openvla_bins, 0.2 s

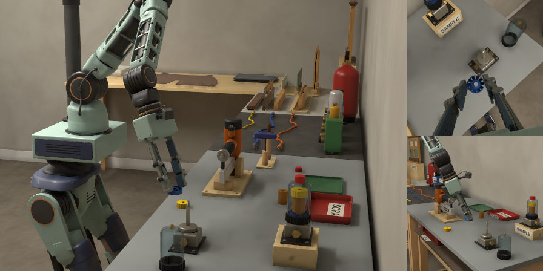R -78 119 1637, 31 95 -4, -63 18 -75, 41. Camera 636, 1 -97 -23

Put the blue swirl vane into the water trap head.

139 120 101 128 129 128 67
